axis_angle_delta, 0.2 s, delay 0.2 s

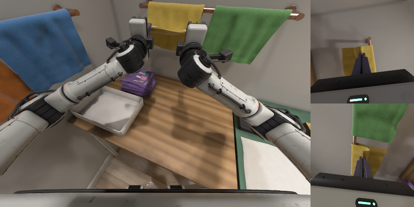R 624 -132 1147, 99 -15 5, 5 -1 -100, 3. L 688 30 1146, 99 -16 5, -5 1 100, 3. Base. Head 0 50. Camera 147 0 1280, 64 0 -77, 0 -100 0

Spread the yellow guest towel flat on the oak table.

right position: -3.6 0.5 3.3; rotation: 0.15 0.98 0.12 9.1; gripper: 0.1
left position: -4.1 0.7 3.2; rotation: 0.12 0.98 0.19 9.6; gripper: 0.2
base: 0.0 0.0 0.0
